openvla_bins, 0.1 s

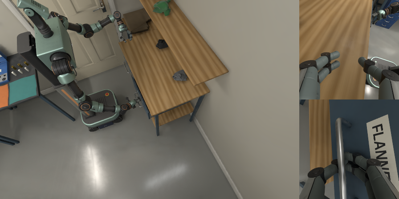R -99 -2 1648, 56 -39 74, 51 -54 -67, 0, tips 0 -11 144, 12 -4 142, -12 -7 140. L -213 -584 1682, 38 87 31, -83 47 -31, 39, tips 0 28 145, 12 -28 146, -12 -27 147. Base. Camera 2148, -6 -44 -90

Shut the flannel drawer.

132 126 129 128 128 128 0 128 128 128 128 128 128 128 128 128 128 128 128 128 128 128 78 128 128 128 128 128 128 128 128 128 128 128 128
